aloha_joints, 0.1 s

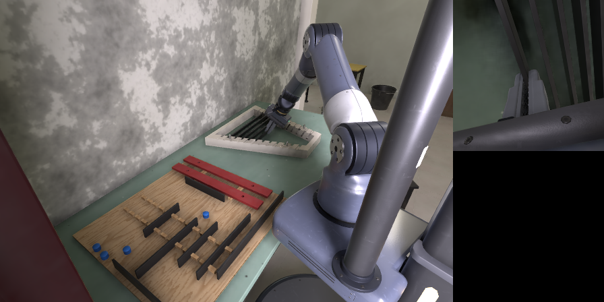R joints 33 67 64 33 38 14, 622 -272 34, 41 14 -90, 85 29 43, 5. Torso joints 529. Base. Camera -171 535 615, 70 -49 -53, -59 -81 -3
[0.572, 1.164, 1.111, 0.582, 0.664, 0.240, 0.04, 0.529, 0.000, 0.000, 0.000]

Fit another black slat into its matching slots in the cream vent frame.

[0.572, 1.164, 1.110, 0.582, 0.664, 0.239, 0.00, 0.529, 0.000, 0.000, 0.000]
